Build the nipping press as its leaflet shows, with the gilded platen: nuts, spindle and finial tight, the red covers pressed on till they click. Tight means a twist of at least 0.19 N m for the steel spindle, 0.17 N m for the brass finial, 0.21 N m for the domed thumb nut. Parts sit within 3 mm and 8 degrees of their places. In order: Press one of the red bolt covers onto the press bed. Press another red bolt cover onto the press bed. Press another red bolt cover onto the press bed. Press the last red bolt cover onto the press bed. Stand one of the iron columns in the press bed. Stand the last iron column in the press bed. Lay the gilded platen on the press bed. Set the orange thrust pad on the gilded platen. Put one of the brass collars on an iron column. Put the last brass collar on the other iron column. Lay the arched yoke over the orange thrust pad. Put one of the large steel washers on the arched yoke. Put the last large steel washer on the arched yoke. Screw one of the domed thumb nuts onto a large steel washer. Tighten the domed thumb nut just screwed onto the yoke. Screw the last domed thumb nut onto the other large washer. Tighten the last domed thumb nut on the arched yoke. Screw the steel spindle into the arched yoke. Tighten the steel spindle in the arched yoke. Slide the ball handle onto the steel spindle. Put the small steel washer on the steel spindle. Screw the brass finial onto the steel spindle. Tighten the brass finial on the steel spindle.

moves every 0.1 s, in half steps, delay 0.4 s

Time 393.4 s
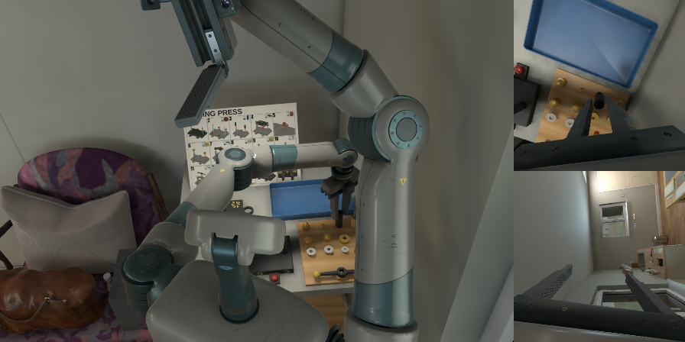C541 R473553352484491402522597488128e543617403 L547800529500600500585500553033e468717501

hold
L499496496502500498467
hold
hold
L500496498
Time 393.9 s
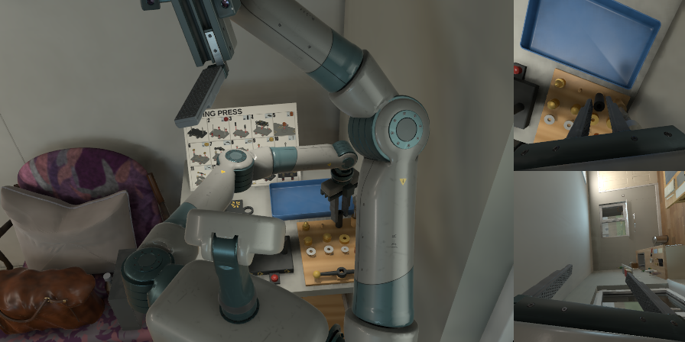C541 R473553352484491402522597488128e543617403 L547802529500600500585500553033e468718500

L500486498
L500468498
L482452492
L449446481500502500500
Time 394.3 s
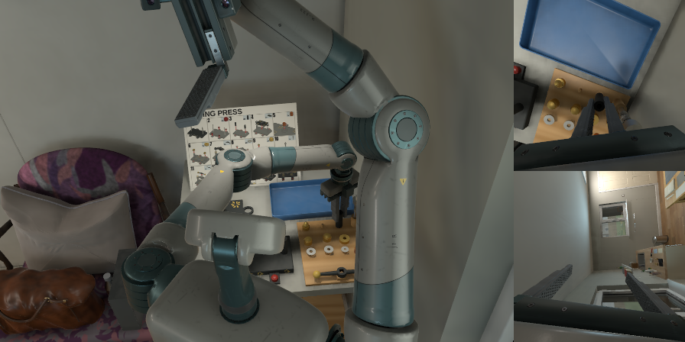C541 R473553352484491402522597488128e543617403 L547802529501600500585499553023e467718501

L411444471500504500500
L385446462498506500500
L369450458498506502500
L365452455498508502500
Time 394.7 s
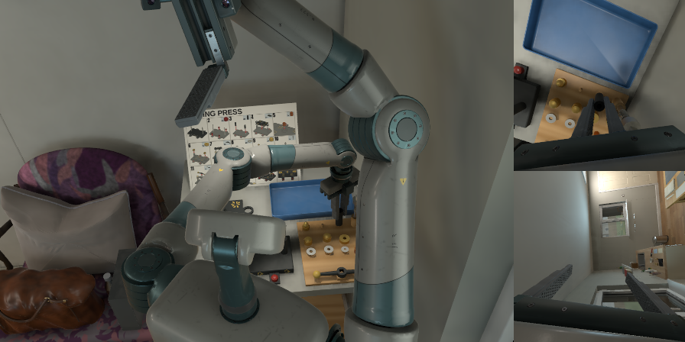C541 R474553352484491402522597488128e543617403 L547799529501600501585499553023e466716502

L362454453498508502500
L362456453498508502500
L362456453498508500500
L360456454498508500500e363474494
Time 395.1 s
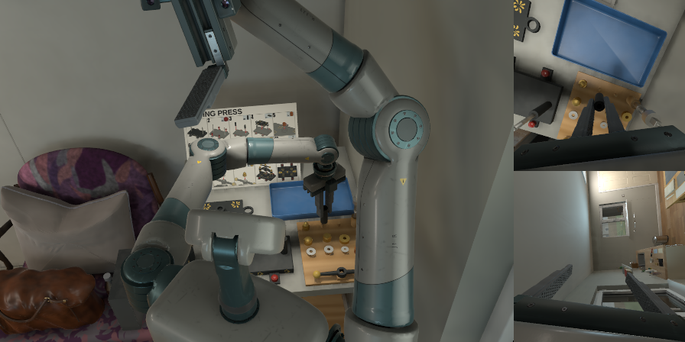C541 R473553352484491402522597488128e543617403 L531790524501600501586498551023e448711507

L360456454498508500500e365472483
L360456454498508502500
L362458453498508502500
L362458453498508502500
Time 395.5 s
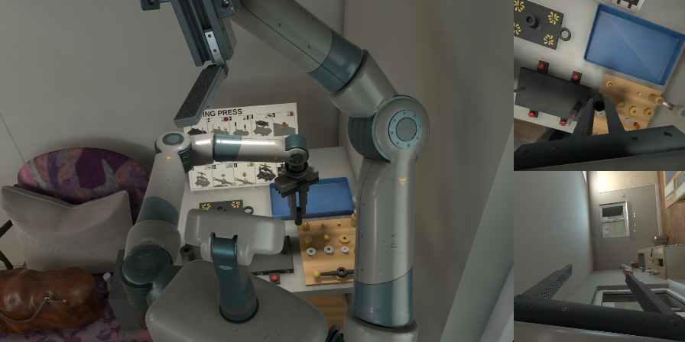C541 R473553352484491402522597488128e543617403 L510784518501600501588498547023e425707509

L362458453498508502500
L362460453498508502500
L367460454498508502500
L375464456
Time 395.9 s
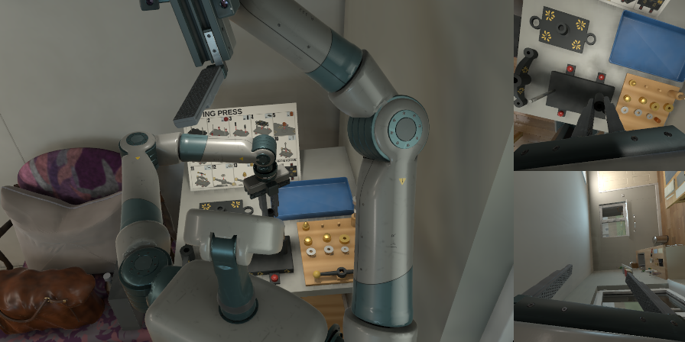C541 R473553352484491402522597488128e543617403 L488777511501600501590498543023e403702505

L395472462498504500500
L422482472
L451490482
L475494489
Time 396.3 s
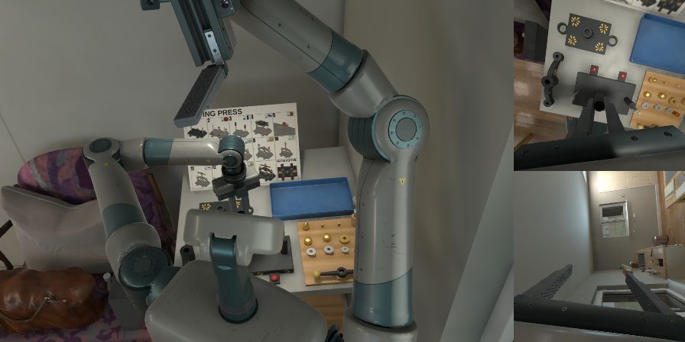C541 R473553352484491402522597488128e543617403 L466771504501600501592499540023e381701497

hold
L497496497500500502500
hold
hold
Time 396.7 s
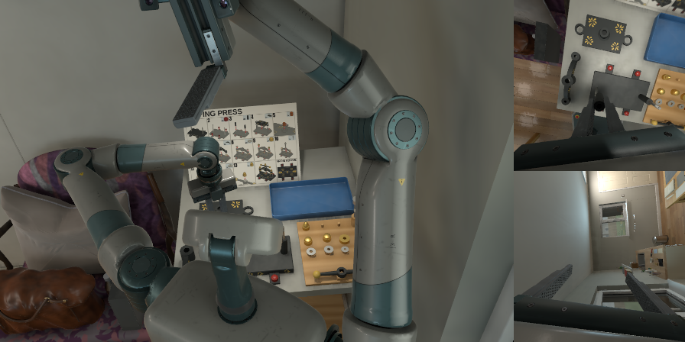C541 R473553352484491402522597488128e543617403 L451768499501600500593499538023e366701488

hold
L501500496
L501502496500502500500
L501508496
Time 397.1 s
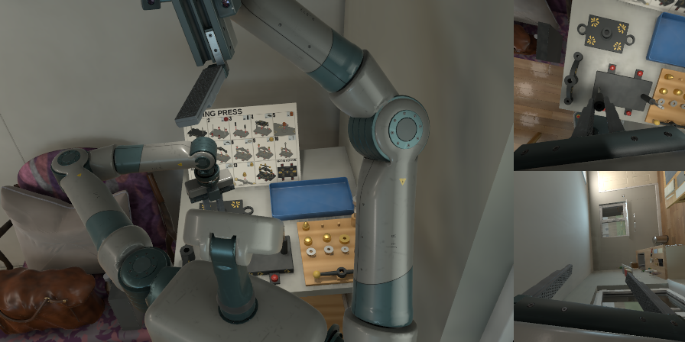C541 R473553353484491402522597488128e543617403 L450768499500600500593499538023e366701488

L502512498
L502516498e500500500
L502522498
L501536496
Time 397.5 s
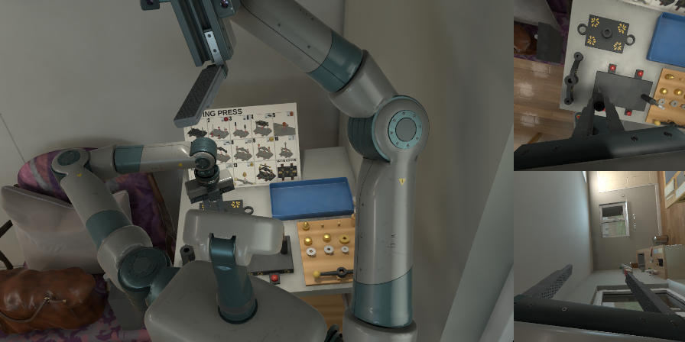C541 R473553352484491402522597488128e543617403 L450768499500600500593500537023e366701488

L501552496
L499574496
L500588498
L500594498
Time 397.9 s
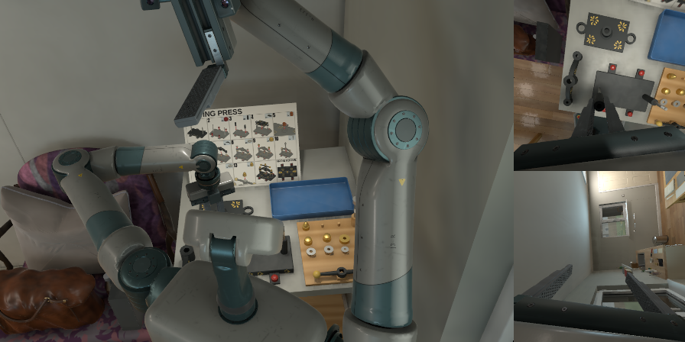C541 R473553353484491402522597488128e543617403 L450771499500600500593500537023e366701488

L499590496
L501576496
L501562496e512518506
L501544496500500500500
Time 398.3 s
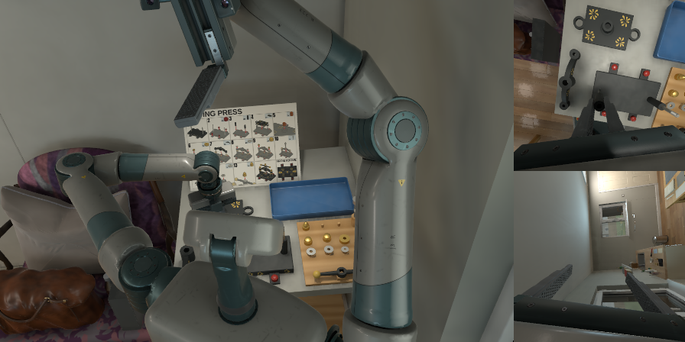C541 R473553352484492402522597488128e543617403 L450782499500600500593500537023e367705489

L502526498
hold
hold
hold
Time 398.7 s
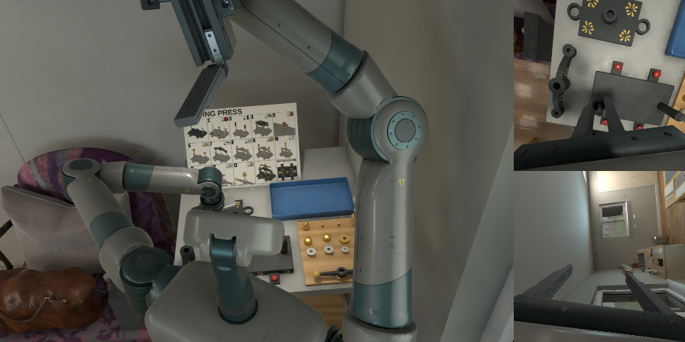C541 R473553352484492402522597488128e543617403 L450795499500600500593500537022e368710490

L499500496500500500522
hold
hold
hold
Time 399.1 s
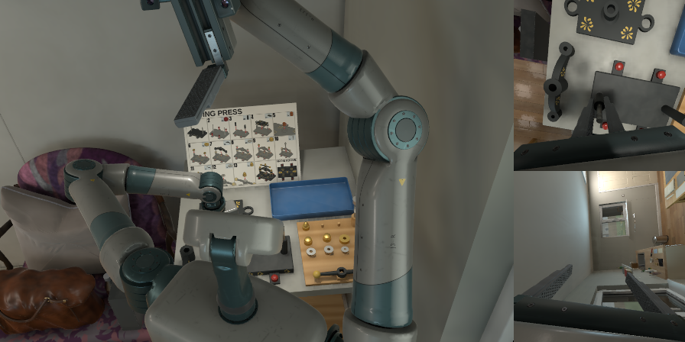C541 R473553352484491402522597488128e543617403 L450799499500600500593500537022e369711490

L502496500
L500492508500502500500
L499488521500508500500
L495492550500516500500
L492498582500526500500
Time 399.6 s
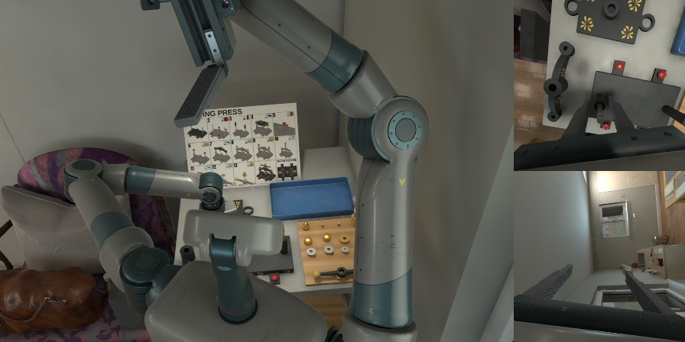C541 R473553352484491402522597488128e543617403 L450799499500600500593500537044e369711490

L489506607502532500500
L487512622502536500500
L486514628502538500500
L486516630502536500500
